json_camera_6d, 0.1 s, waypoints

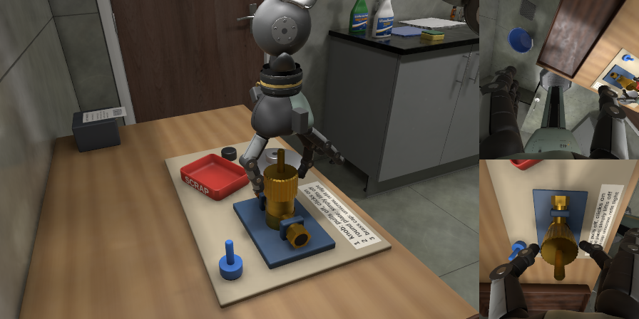R 67 28 568, 5 87 49, 89 -26 37, 65, tips 0 -42 144, 23 101 131, 0 41 146, -23 103 129. L 238 -26 95, 5 87 49, -69 -33 65, 126, tips 0 76 145, 23 -74 147, 0 -74 147, -23 -74 147. Camera 428, -5 -87 -50
{"right": {"position": [0.067, 0.028, 0.568], "rotation": [-0.455, -0.415, 0.788, 0.889, -0.265, 0.374], "gripper": 0.065, "thumb": [0.000, -0.042, 0.144], "index": [0.023, 0.101, 0.131], "middle": [0.000, 0.041, 0.146], "ring": [-0.023, 0.103, 0.129]}, "left": {"position": [0.238, -0.026, 0.095], "rotation": [-0.725, 0.370, -0.581, -0.687, -0.330, 0.647], "gripper": 0.126, "thumb": [0.000, 0.076, 0.145], "index": [0.023, -0.074, 0.147], "middle": [0.000, -0.074, 0.147], "ring": [-0.023, -0.074, 0.147]}}

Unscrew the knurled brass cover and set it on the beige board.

{"right": {"position": [0.068, 0.028, 0.569], "rotation": [0.006, -0.494, 0.870, 0.999, -0.043, -0.032], "gripper": 0.065, "thumb": [0.000, -0.042, 0.144], "index": [0.023, 0.103, 0.129], "middle": [0.000, 0.041, 0.146], "ring": [-0.023, 0.102, 0.129]}, "left": {"position": [0.238, -0.026, 0.094], "rotation": [-0.725, 0.370, -0.581, -0.687, -0.331, 0.646], "gripper": 0.126, "thumb": [0.000, 0.076, 0.145], "index": [0.023, -0.074, 0.147], "middle": [0.000, -0.074, 0.147], "ring": [-0.023, -0.074, 0.147]}}
